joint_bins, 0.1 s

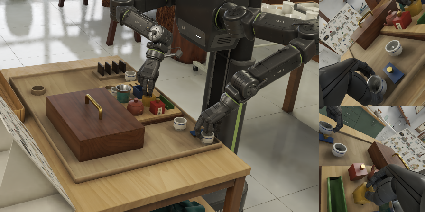R joints 85 -7 -94 91 51 -69 67, 427 219 877, 0 1 -100, 79 62 0, 6, tips 12 30 104, 20 48 105, 5 50 105, -9 36 47, -19 35 43. L joints 62 110 -87 114 97 -28 -12, 360 486 841, 0 0 -100, -98 19 0, 41, tips 12 -12 104, 20 -66 105, 5 -66 106, -9 -34 56, -18 -33 50. Torso joints 643. Base. Camera 1219 1521 1614, -48 -75 -46, -86 50 9

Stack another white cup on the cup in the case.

129 128 129 128 129 127 128 20 128 125 128 128 129 128 128 130 128 128 128 128 128 128 128 128 129 128 129 128 128 128 111 128 129 128 128 130 128 128 130 129 128 128 128 128 127 129 128 128 128 128
